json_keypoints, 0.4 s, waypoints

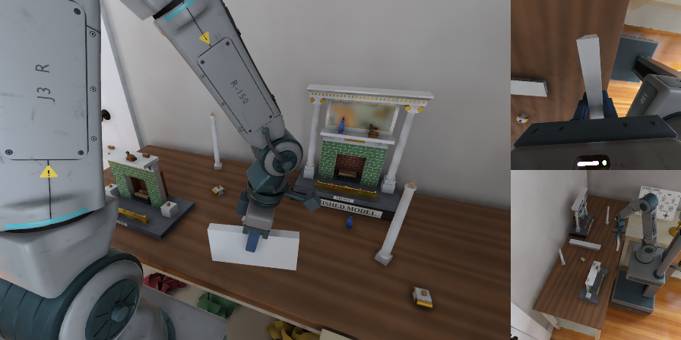R 320 -110 125, -5 19 -98, -97 -23 0, 21. Base. Camera -16 -258 525, 79 33 -52, 37 -93 -2
{"arm": {"points": [325.5, -133.3, 242.2, 339.6, -105.7, 124.5, 300.0, -115.0, 124.6]}, "base": [0.0, 0.0, 0.000]}

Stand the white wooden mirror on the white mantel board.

{"arm": {"points": [349.9, -86.1, 310.1, 341.4, -61.7, 192.5, 326.0, -74.4, 192.7]}}
